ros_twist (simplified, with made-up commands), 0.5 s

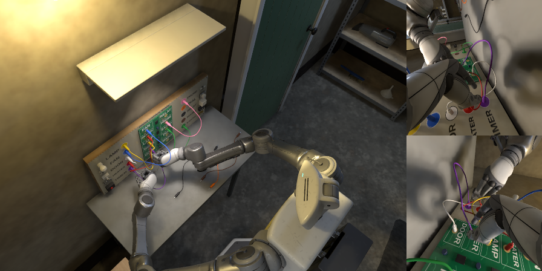R 768 74 123, 88 1 -47, -1 100 0, 8, tips 16 33 134, 17 68 135, 7 47 80, -11 43 72. L 751 198 90, 88 1 -47, 0 100 0, 9, tips 16 -32 134, 16 -68 135, 7 -47 80, -11 -43 71. Base. Camera 113 529 1492, 35 -43 -83, -72 -69 6

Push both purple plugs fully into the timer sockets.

right_twist: {linear: {x: 0.024, y: 0.000, z: 0.000}, angular: {x: 0.01, y: 0.00, z: 0.00}}
right_gripper: {position: 0.008}
right_thumb: {thumb_x: 0.000, thumb_y: 0.000, thumb_z: 0.000}
right_index: {index_x: 0.000, index_y: 0.000, index_z: 0.000}
right_middle: {middle_x: 0.000, middle_y: 0.000, middle_z: 0.000}
right_ring: {ring_x: 0.000, ring_y: 0.000, ring_z: 0.000}
left_twist: {linear: {x: 0.000, y: 0.000, z: 0.000}, angular: {x: 0.00, y: 0.00, z: 0.00}}
left_gripper: {position: 0.010}
left_thumb: {thumb_x: 0.000, thumb_y: 0.000, thumb_z: 0.000}
left_index: {index_x: 0.000, index_y: 0.000, index_z: 0.000}
left_middle: {middle_x: 0.000, middle_y: 0.000, middle_z: 0.000}
left_ring: {ring_x: 0.000, ring_y: 0.000, ring_z: 0.000}
cmd_vel: {linear: {x: 0.000, y: 0.000}, angular: {z: 0.000}}
